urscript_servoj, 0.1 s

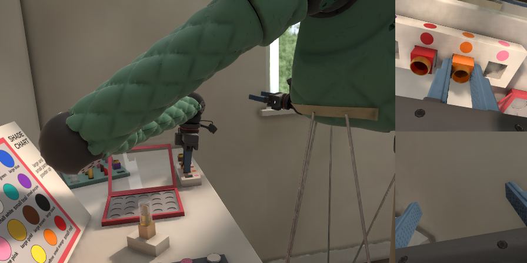R joints -25 88 -31 136 -72 -73 129, 510 -449 1004, 99 -2 17, -2 -100 1, 110. L joints 49 38 -82 125 47 -98 -52, 529 76 821, 10 10 -99, -72 70 0, 24. Torso joints 766. Base. Camera -110 883 1155, 57 -79 -20, -82 -58 -5
servoj([-0.4287, 1.5385, -0.5406, 2.3752, -1.2572, -1.2810, 2.2467]) # right
rq_move(0) # right
servoj([0.8552, 0.6704, -1.4253, 2.1745, 0.8237, -1.7041, -0.9069]) # left
rq_move(198) # left
set_torso([0.766])
set_base([0.000, 0.000, 0.0000])

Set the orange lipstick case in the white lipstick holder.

servoj([0.8551, 0.6700, -1.4244, 2.1732, 0.8259, -1.7041, -0.9065]) # left
rq_move(164) # left
